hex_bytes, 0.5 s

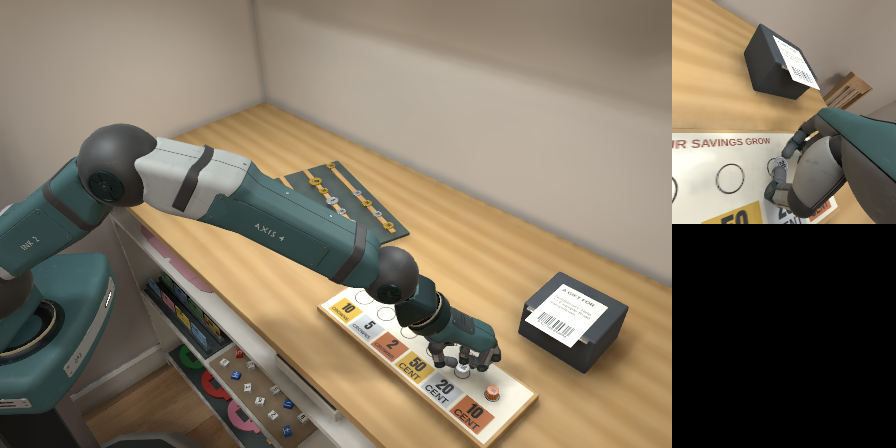R 158 669 506, 0 100 0, 99 0 -10, 7, tips 18 31 107, 18 61 108, 7 45 63. Camera 694, -3 60 80, 100 6 0

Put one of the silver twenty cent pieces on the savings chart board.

7F1806891800800800FFF800800800800816806800800800
